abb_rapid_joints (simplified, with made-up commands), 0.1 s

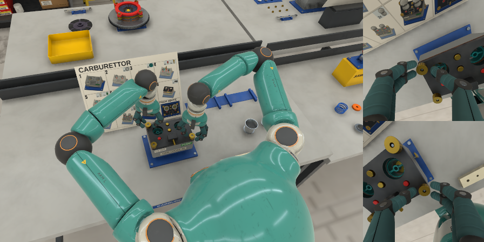R joints 112 62 -68 133 -77 90 56, 341 -103 133, 1 0 -100, -75 -66 0, 28, tips 0 -23 145, 12 22 147, -12 22 147. L joints 113 39 -69 93 -85 97 -58, 479 6 133, 0 1 -100, -73 -69 -1, 28, tips 0 23 146, 12 -22 146, -12 -22 147. Torso joints 414. Base. Camera -35 287 932, 45 -40 -80, -60 -80 6
T_ROB_R: MoveAbsJ [112.1,61.8,-68.4,133.2,-76.7,89.9,55.8], v10, fine, tool0;
T_ROB_R: g_MoveTo 27.7;
T_ROB_R: Set_thumb [0.0,-22.9,145.3];
T_ROB_R: Set_index [11.5,21.7,146.6];
T_ROB_R: Set_middle [-11.5,22.1,146.5];
T_ROB_L: MoveAbsJ [112.7,39.4,-68.5,93.4,-84.7,96.7,-57.6], v10, fine, tool0;
T_ROB_L: g_MoveTo 27.7;
T_ROB_L: Set_thumb [0.0,23.0,145.9];
T_ROB_L: Set_index [11.5,-21.5,146.4];
T_ROB_L: Set_middle [-11.5,-21.9,146.7];
Set_torso [413.9];
Set_base [0.0,0.0,0.0];

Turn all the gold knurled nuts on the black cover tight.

T_ROB_R: MoveAbsJ [110.1,61.0,-66.0,133.3,-77.5,91.9,28.1], v100, fine, tool0;
T_ROB_R: g_MoveTo 28.0;
T_ROB_R: Set_thumb [0.0,-22.2,145.3];
T_ROB_R: Set_index [11.5,21.3,146.5];
T_ROB_R: Set_middle [-11.5,22.6,146.5];
T_ROB_L: MoveAbsJ [113.8,39.6,-70.1,92.7,-83.4,95.6,-30.2], v80, fine, tool0;
T_ROB_L: Set_thumb [0.0,22.8,145.9];
T_ROB_L: Set_index [11.5,-21.6,146.4];
T_ROB_L: Set_middle [-11.5,-21.3,146.7];
Set_base [0.1,0.0,0.0];
